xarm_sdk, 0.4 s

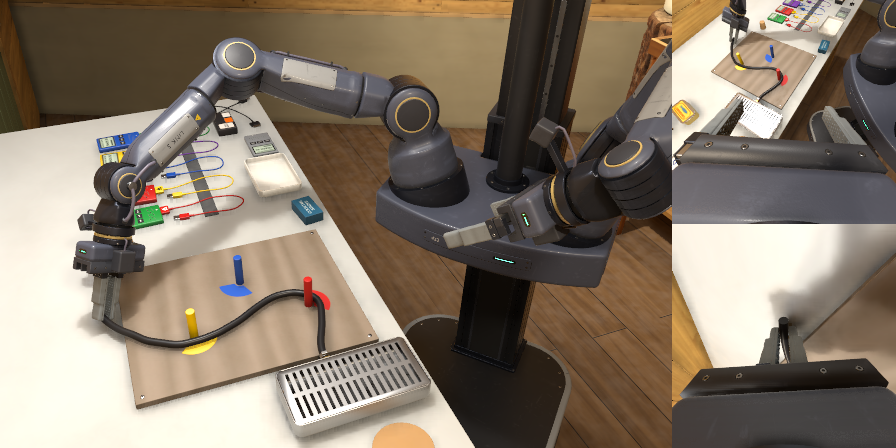R 637 -508 28, 53 12 -84, -84 18 -51, 12. L 460 67 298, -12 -78 -61, -96 24 -12, 110. Camera 1200 240 832, -72 -38 -59, -47 88 0
right.set_servo_cartesian([637.4, -508.0, 28.2, -148.6, 11.3, -95.4])
right.set_gripper_position(89)
left.set_servo_cartesian([460.3, 67.0, 298.4, -169.2, -51.6, -112.3])
left.set_gripper_position(850)

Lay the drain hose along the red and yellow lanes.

right.set_servo_cartesian([630.7, -513.8, 27.8, -149.0, 11.7, -96.7])
right.set_gripper_position(0)
left.set_servo_cartesian([460.3, 67.0, 298.3, -169.1, -51.6, -112.4])
